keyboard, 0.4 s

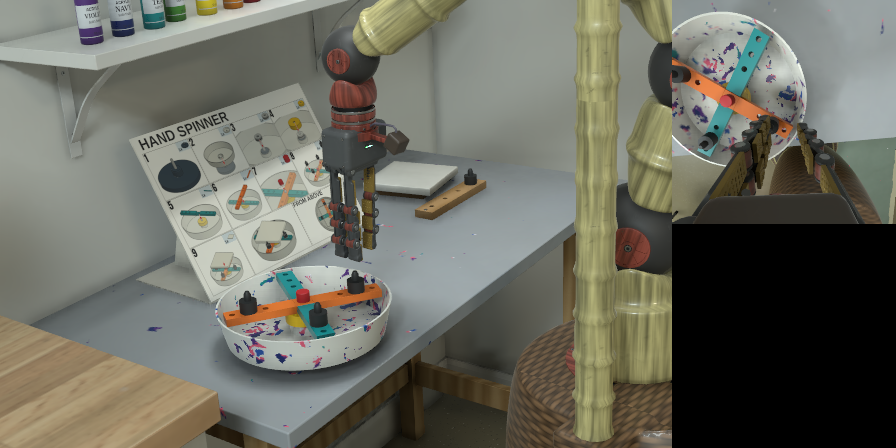R -8 561 1407, -3 100 1, 65 1 76, 36. Base. Camera 703, -3 35 93, 100 8 0

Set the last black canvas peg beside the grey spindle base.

> d31 r11 w80 i4 q2 j5
